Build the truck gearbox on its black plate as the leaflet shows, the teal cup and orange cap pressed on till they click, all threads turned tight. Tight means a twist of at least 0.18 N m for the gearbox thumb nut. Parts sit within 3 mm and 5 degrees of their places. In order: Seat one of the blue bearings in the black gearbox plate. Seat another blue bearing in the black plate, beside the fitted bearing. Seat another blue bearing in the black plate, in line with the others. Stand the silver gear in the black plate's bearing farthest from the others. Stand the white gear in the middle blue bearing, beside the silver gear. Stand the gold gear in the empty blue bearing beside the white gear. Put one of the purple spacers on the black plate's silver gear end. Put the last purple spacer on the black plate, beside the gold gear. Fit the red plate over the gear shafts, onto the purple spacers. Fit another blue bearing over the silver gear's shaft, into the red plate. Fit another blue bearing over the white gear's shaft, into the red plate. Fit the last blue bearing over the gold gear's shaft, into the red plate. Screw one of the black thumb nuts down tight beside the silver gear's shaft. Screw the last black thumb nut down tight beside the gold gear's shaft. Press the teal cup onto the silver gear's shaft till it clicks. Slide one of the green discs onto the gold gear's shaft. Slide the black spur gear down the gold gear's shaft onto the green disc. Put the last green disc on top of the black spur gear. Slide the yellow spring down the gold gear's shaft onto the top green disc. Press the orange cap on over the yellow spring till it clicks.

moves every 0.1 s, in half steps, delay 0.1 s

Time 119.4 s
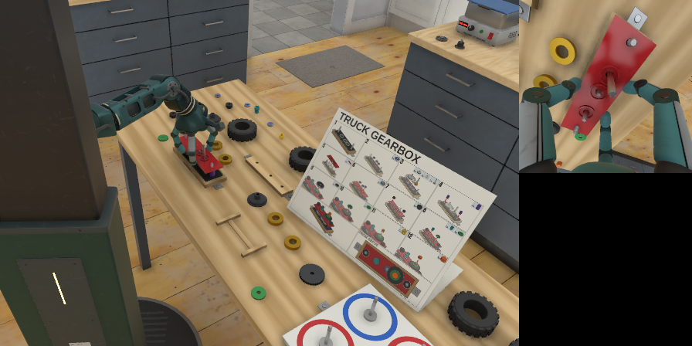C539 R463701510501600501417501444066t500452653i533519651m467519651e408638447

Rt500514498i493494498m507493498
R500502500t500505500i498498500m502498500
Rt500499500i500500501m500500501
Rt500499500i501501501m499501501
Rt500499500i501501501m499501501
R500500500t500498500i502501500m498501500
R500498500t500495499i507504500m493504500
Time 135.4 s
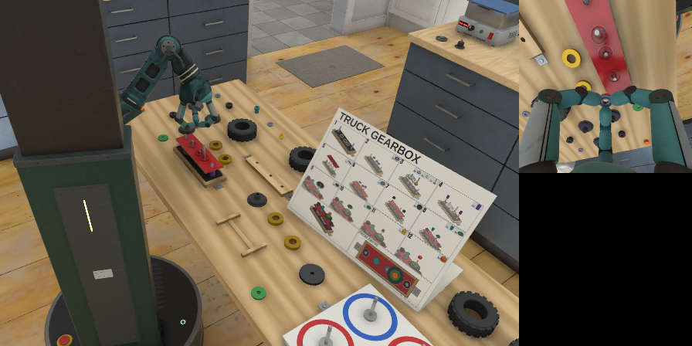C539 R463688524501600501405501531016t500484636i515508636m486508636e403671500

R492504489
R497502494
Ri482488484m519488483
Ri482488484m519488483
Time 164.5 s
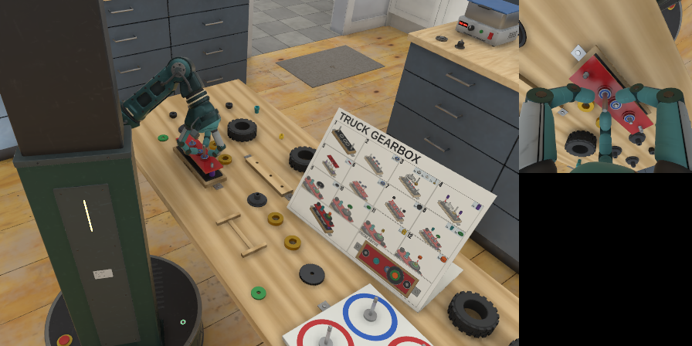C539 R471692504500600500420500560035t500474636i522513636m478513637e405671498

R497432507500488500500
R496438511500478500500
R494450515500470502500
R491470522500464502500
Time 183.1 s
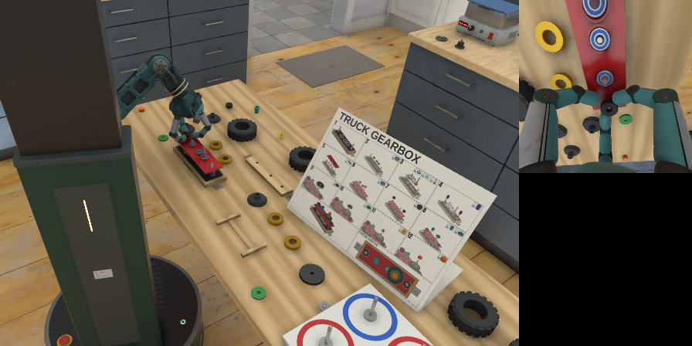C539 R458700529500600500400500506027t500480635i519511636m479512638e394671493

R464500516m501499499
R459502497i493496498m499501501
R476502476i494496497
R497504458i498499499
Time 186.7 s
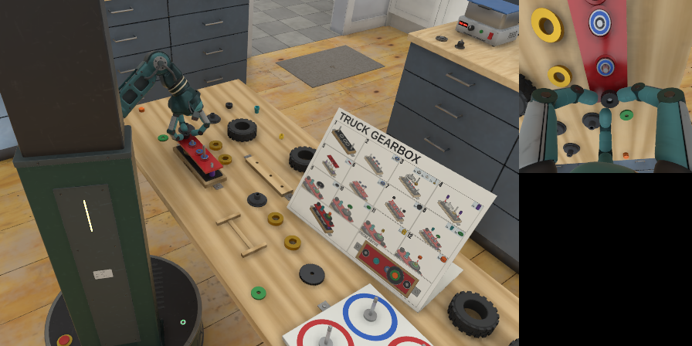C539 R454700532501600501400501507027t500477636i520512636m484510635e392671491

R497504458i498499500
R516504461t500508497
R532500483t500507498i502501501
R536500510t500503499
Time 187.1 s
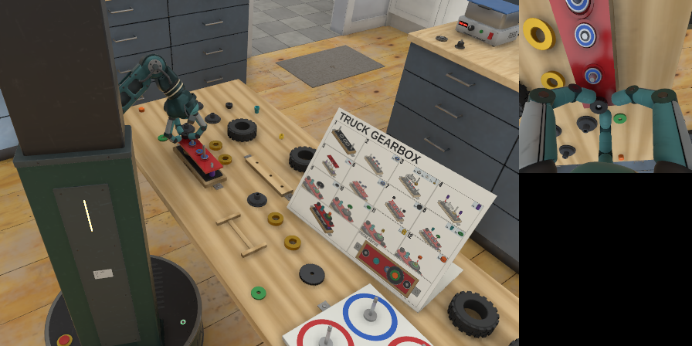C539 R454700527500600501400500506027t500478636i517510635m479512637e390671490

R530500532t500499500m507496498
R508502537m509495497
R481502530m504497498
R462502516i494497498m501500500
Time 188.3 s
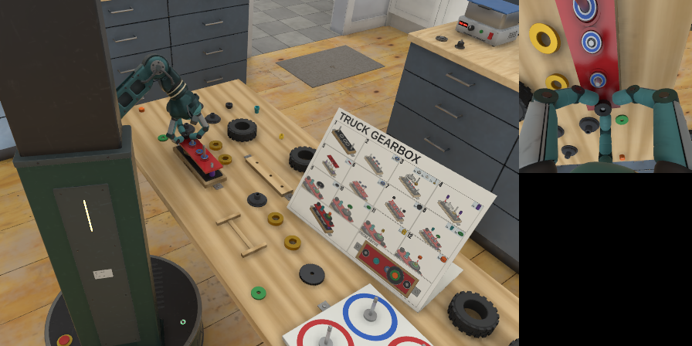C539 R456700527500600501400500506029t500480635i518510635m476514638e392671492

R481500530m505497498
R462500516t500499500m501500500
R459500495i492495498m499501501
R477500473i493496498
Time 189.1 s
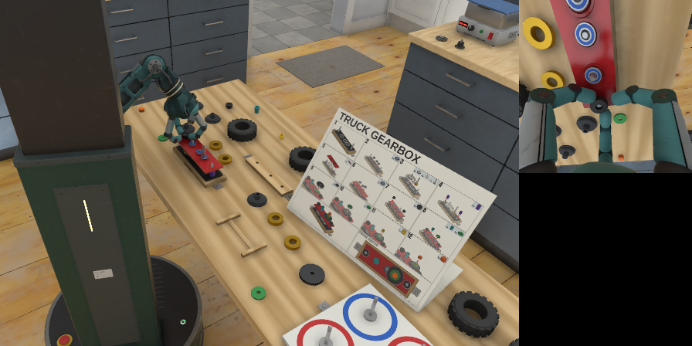C539 R454700527500600501400500506027t500477636i517510635m480511637e390671490

R509500519t500500501m507496497
R497502521t500498501m509495495
Rt500498501m507496496
R496498501
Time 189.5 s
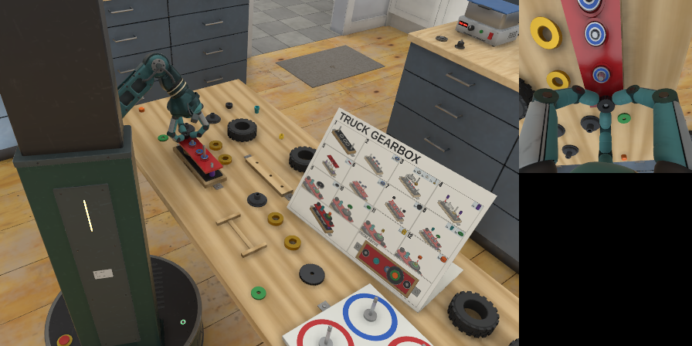C539 R455700529500600500400500506025t500480635i518510636m481511637e392671492

Rm503498498
R498500500
Ri501500500
Rm502499499
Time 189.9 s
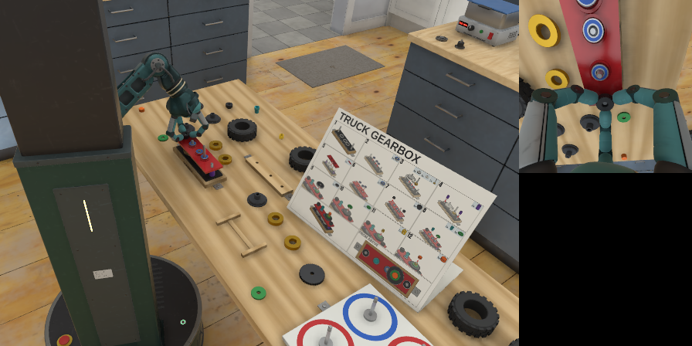C539 R455700529500600500400500507024t500479635i518510636m483510635e392671492

R498500498500476500500m501499499
R498500498500432500500
R500500498500422500500m500500499
R502498500502452498500m499500500
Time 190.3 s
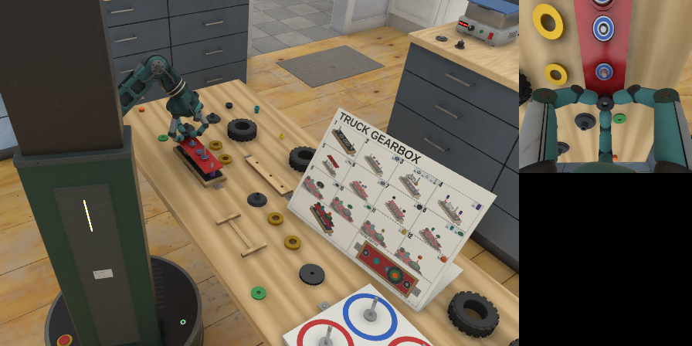C539 R455700529500600500401500486025t500479635i519511636m484509635e390671490

hold
R500500500500498500500m500500501
hold
Rm500500501
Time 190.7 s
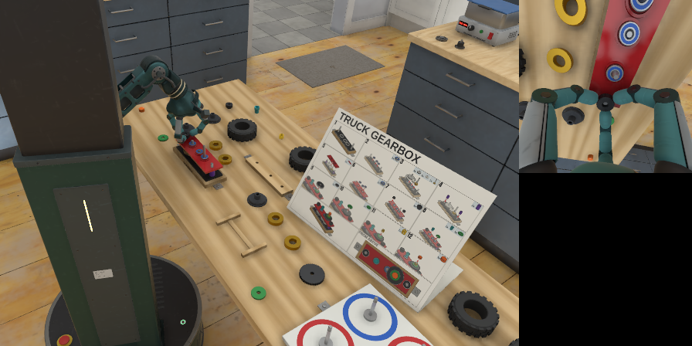C539 R455700529501600500406501466025t500479635i519511636m483510636e388671490

Rt500504501i496498501m504498501
hold
Rt500504501i496498500m499500500
Rt500503498i495497496m506497496
Rt500511492i485491488m517490487
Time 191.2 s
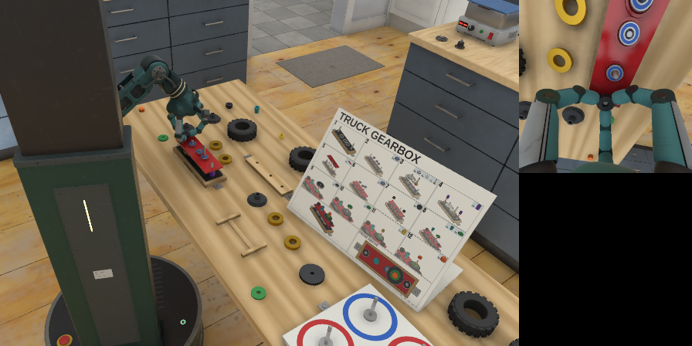C539 R455700529501600500406501466022t500481637i516510637m483510637e389671490

Rt500517486i477487479m524486478
R498500500500524500500t500514490i481489485m520489484
R498500500500568502500t500515489i480489483m521488482
R498500500500604502500t500517487i478487480m523487479
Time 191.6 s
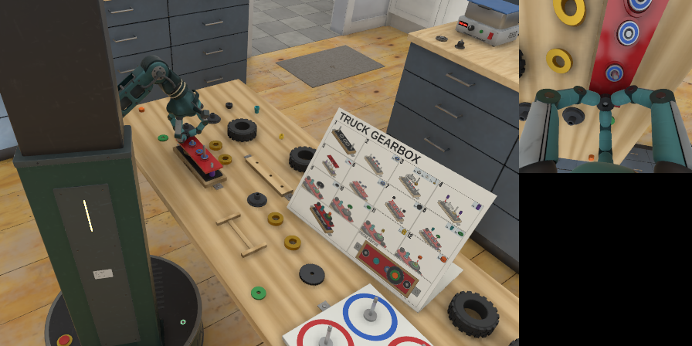C539 R455700529500600500404500471019t500482636i516509636m485509636e389671490

R500500500500618500500t500518485i476486477m525486476
R500500500500596498500t500519485i475486476m526485475
R498500500498550498500
R498500500498516500500
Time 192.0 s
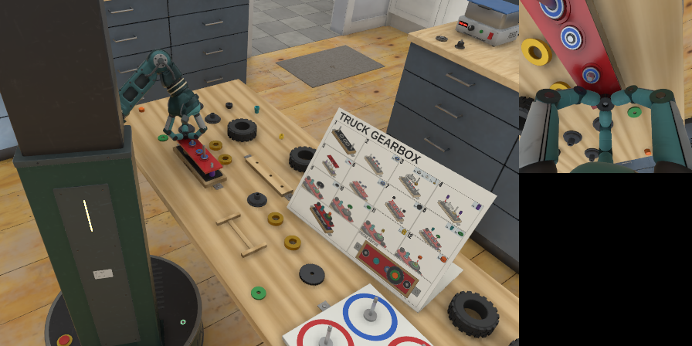C539 R455700529500600501408500540019t500482636i516509636m485509636e396671495

hold
hold
R500498500t500510493i486492490m515491490
Rt500500501i499500500m501500500
Rt500499500i501500500m499500500
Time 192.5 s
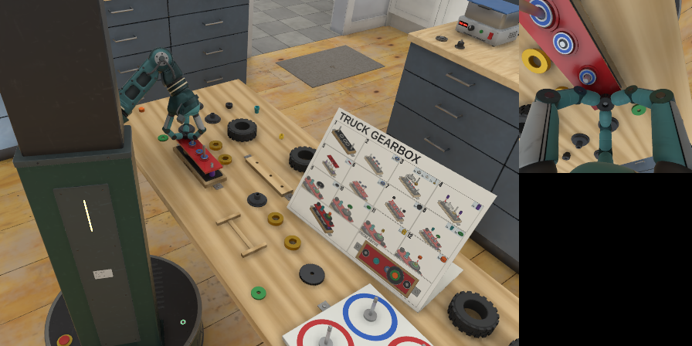C539 R455700529500600500411500546019t500482636i516509636m485509636e397671496

R498500500500494500500t500498500i501501500m499501500
R498502500500456500500t500498499i501501499m499501499
R500502498500412500500t500498499i502501499m498501499
R500500498502388500500t500498500m498501500
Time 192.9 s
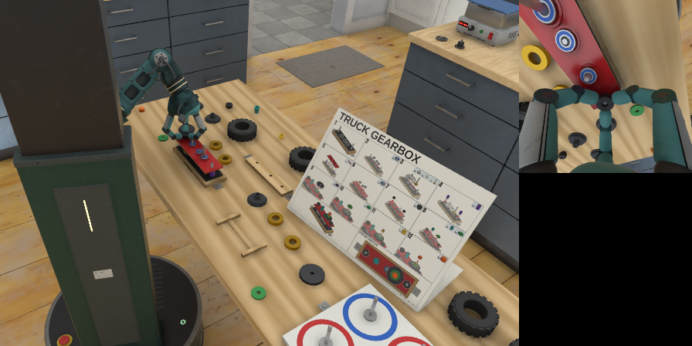C539 R455700529500600500404500527024t500479636i517510636m483510636e394671493

R500498500502392500500t500499500
R502498502502430498500
hold
Ri500500501
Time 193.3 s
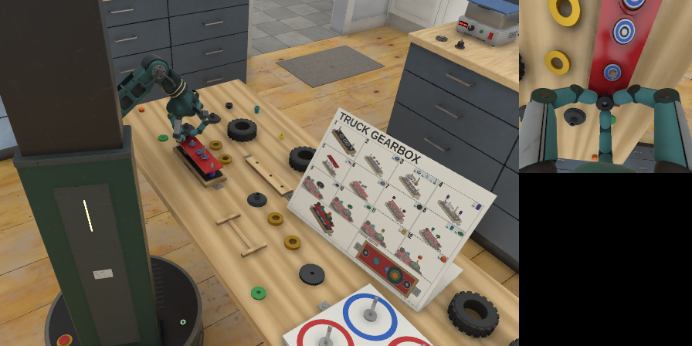C539 R455700529500600500406500466027t500478636i519511636m482511636e389671490

R498500498500500500500
R498500498
hold
Rt500503500i498499500m502499500
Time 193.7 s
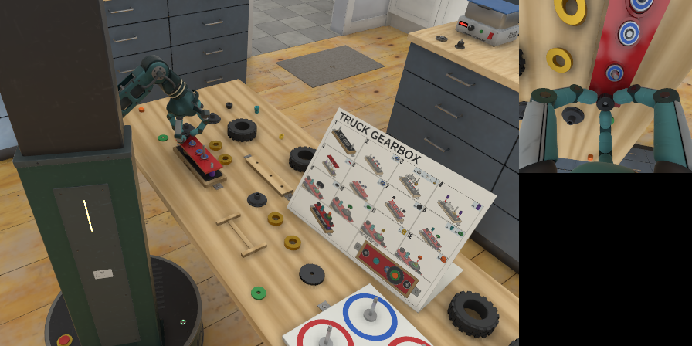C539 R455700529500600500406500466027t500478636i519511636m482511636e388671490

Rt500505500i496497500m504498500
hold
Rt500499500i499500500m501500500
Rt500507495i489494492m510494492
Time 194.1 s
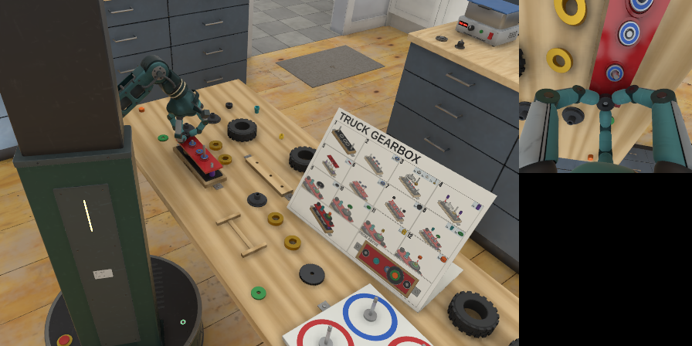C539 R455700529500600500406500466022t500481637i517510637m483510637e389671490

Rt500515489i480488482m520489483
R500500500500508500500t500520484i474485474m525485475
R500500500500546500500t500519486i475486476m525486477
R500500500500588500500
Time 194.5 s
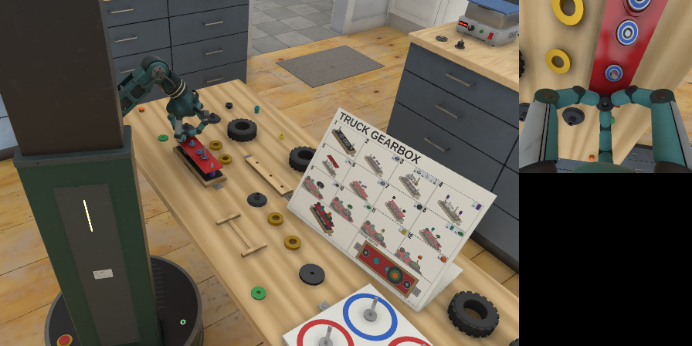C539 R455700529500600500403500477020t500481635i515509636m484509635e389671490

R500498500500612500500
R500498502500610500500t500519485i476486477
R502498502500574500500
R502498500500534498500
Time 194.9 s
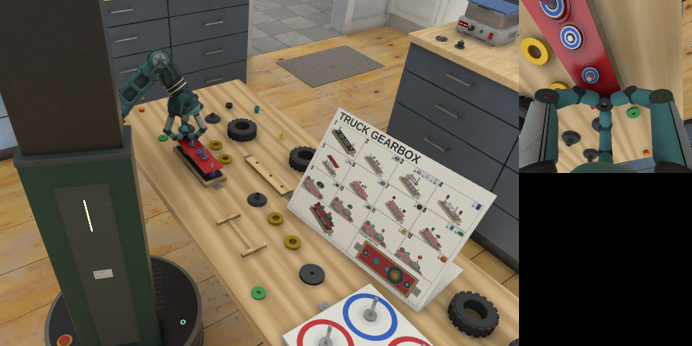C539 R455700529500600500408500540019t500481636i515509636m485509635e395671494

hold
R500498500500504500500
hold
hold
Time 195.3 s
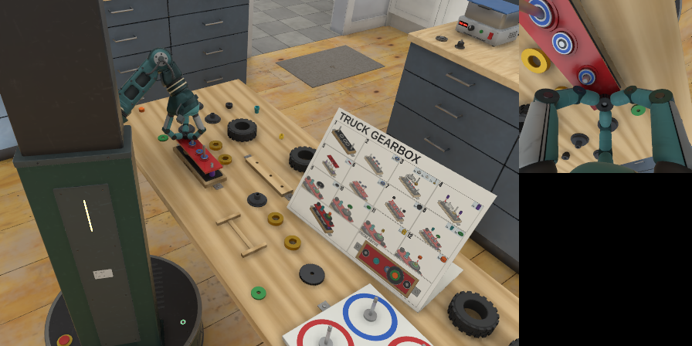C539 R455700529500600500411500545019t500481636i515509636m484509636e397671495

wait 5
Rt500511493i486492490m514491490
R500500500t500500499i499500500m501500500
Rt500499500i501500500m499500500
R500498500t500498500i501501500m499501500
Rt500498500i502501500m498501500
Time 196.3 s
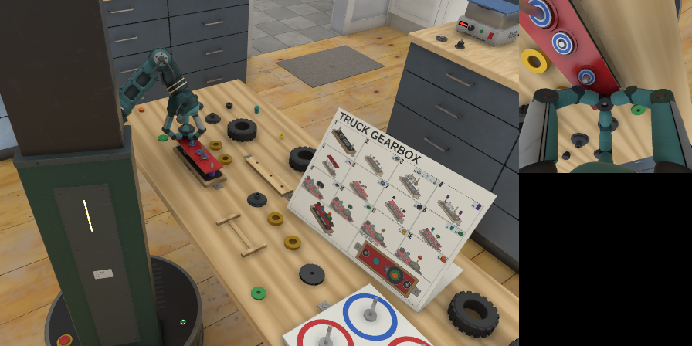C539 R455700529500600500411500546021t500480636i516509636m484509636e397671495

R500496500t500497500m498501500
R500486500t500494500i506504500m494503500
R500474500t500496500m495503500
R500458502500498500500
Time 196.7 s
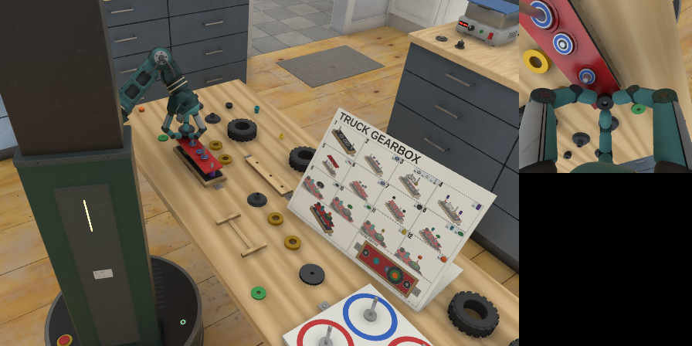C539 R455698529500600500411500547031t500475636i520511636m479512636e398671497

R503446508500494500500
R512452526500482500500
R520468547500474500500
R530484572498480500500
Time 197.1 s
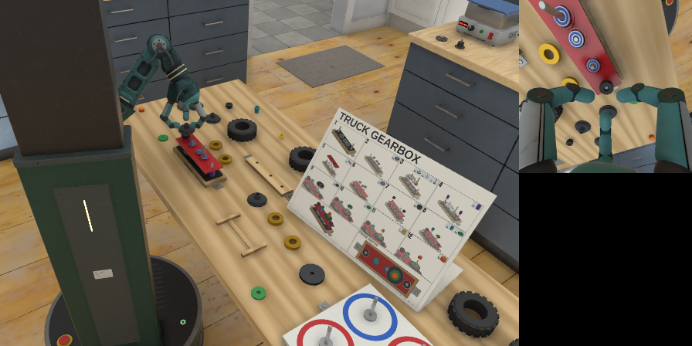C539 R456689533500600500408500539036t500474636i523513637m477513636e404671503

R539494591
R543502602
R543508602
R543512600502500500500
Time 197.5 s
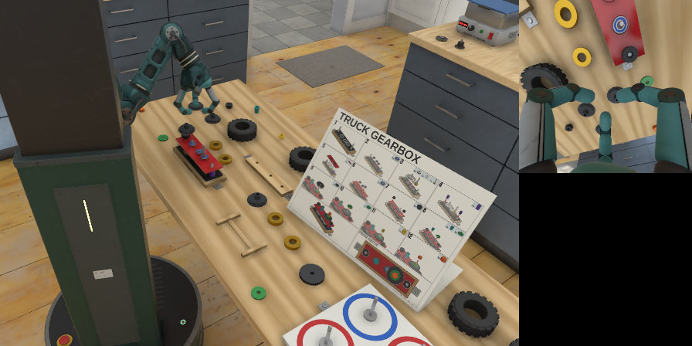C539 R463688549500600499406500533036t500474636i523513637m477513636e412668514

R543516600502496500500
R543520598502494500500
R543526598502494500500
R543530598
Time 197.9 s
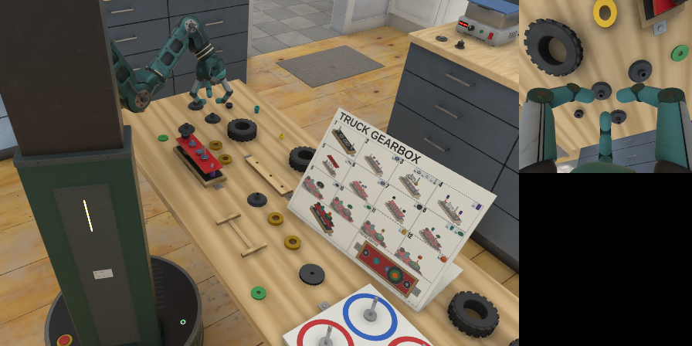C539 R472691569500600499405500531036t500474636i523513637m477513636e420662527

R540532597502498500500
R537532589502498498500
R533530578
R526522557
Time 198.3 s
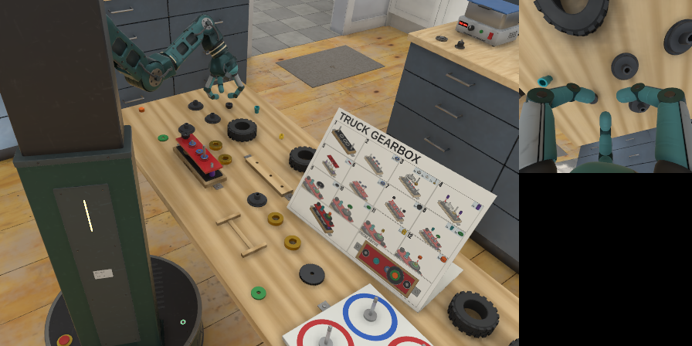C539 R480697589499600499404500529036t500474636i523513637m477513636e427652541

R516514536
R507508515
hold
R500500500502500500500
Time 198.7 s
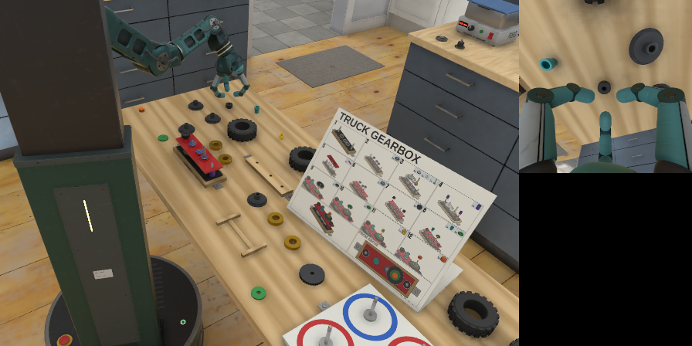C539 R484701598500600499404500529036t500474636i523513637m477513636e431645548

hold
R502502500
R502514500
R502528500
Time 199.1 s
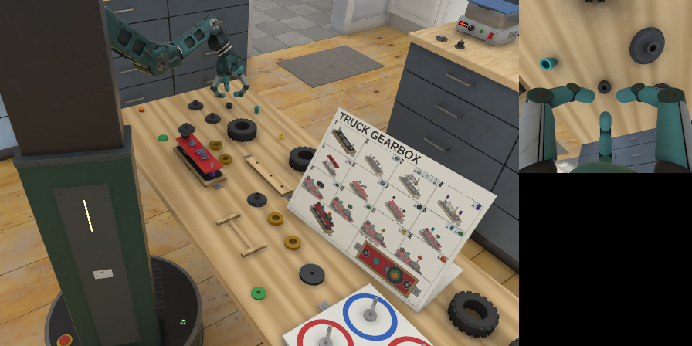C539 R484701598500600500404500529036t500474636i523513637m477513636e431645547

R500542500
R500548500
R500540500
R502524500
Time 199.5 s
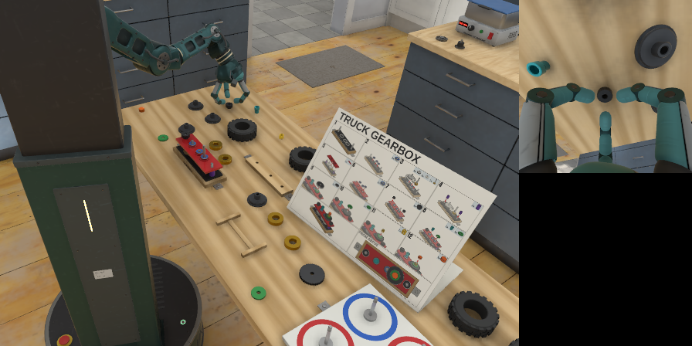C539 R484708598500600500404500529036t500474636i523513637m477513636e431645548

R502510500
hold
hold
Rt500503500i498499500m502499500
Rt500505500i496497500m504498500
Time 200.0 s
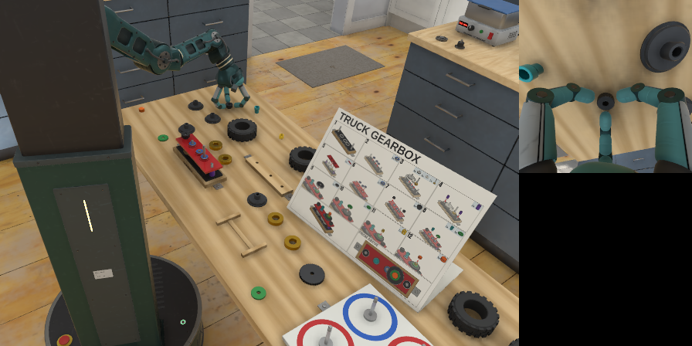C539 R485712598500600500404500529036t500474636i523513637m477513636e432644548

Rm504498500
Rt500503500i496497500m504498500
Rt500503500i496497500m504498500
Ri496497500m504498500
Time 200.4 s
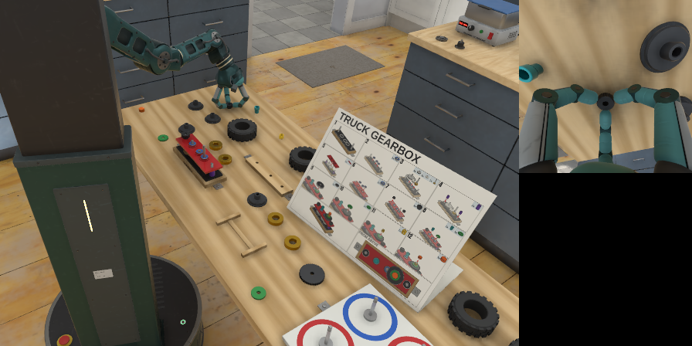C539 R485712598500600500404500529027t500479636i519511637m481511636e431644548

Rt500503500i496497500m504498500
Rt500501499i496498498m504498498
Rt500507495i489494491m511494492
Rt500512491i482490485m518490485
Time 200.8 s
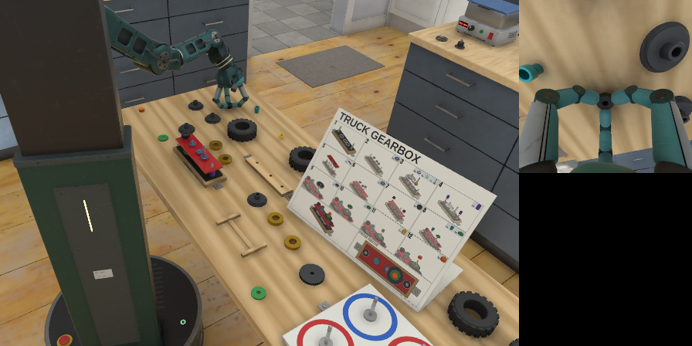C539 R485712598500600500404500529021t500481636i516509637m484510637e432644548

R500498500t500514491i481489484m519489484
R500488498t500513491
R499476496500498500500
R500466486
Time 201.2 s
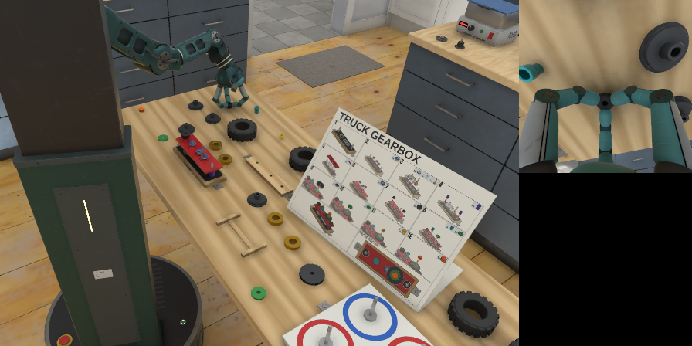C539 R484710597500600500404500529020t500482635i515509636m484509636e431645547

R497460468500498500500
R494462442500496500500
R495464422500494500500
R495466406500492500500
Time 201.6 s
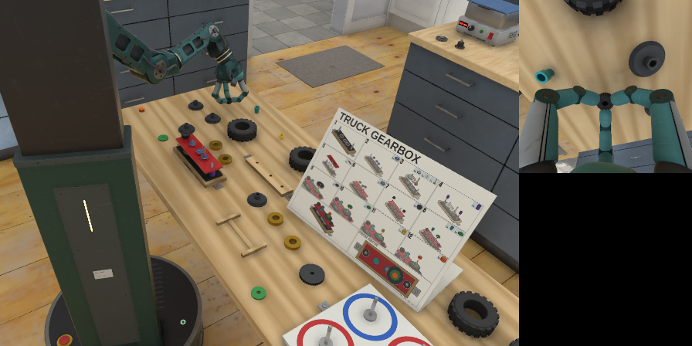C539 R484703591501600500404500527020t500482635i515509636m484509636e429651542

R493466398500494500500
R493466394498494502500
R493466394
R495468393498496500500
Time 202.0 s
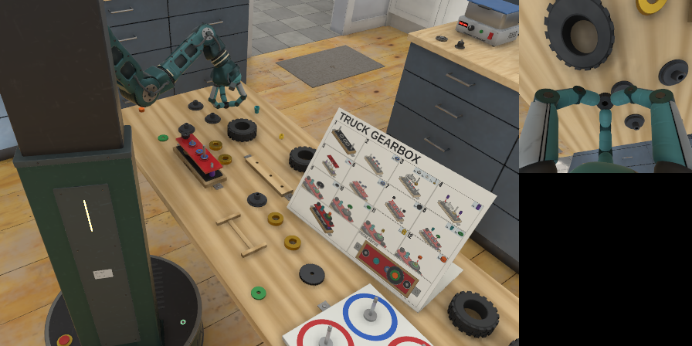C539 R483696571500600501403500522020t500482635i515509636m484509636e424661527

R495470393500498500500
R495472393
R492474392500502500500
R492478392498504500500
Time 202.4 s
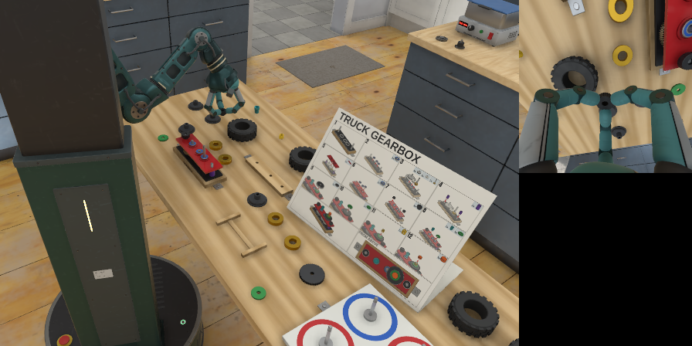C539 R481689546500600501402500521020t500482635i515509636m484509636e419667513

R494480391498506500500
R494482391498508500500
R492486390498508500500
R492494390498510500500
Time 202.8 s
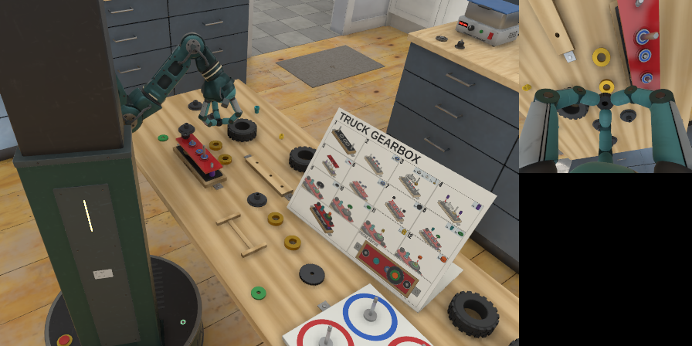C539 R480686526500600501403500525020t500482635i515509636m484509636e417669506

R494502391498512500500
R494516402500512500500
R494526416500510500500
R496524442498508500500
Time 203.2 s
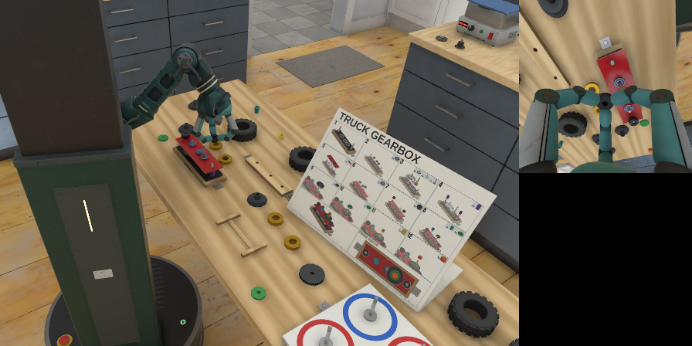C539 R478686504500600501405500532020t500482635i515509636m484509636e412670499

R498516466
R500508486
R499504494
hold
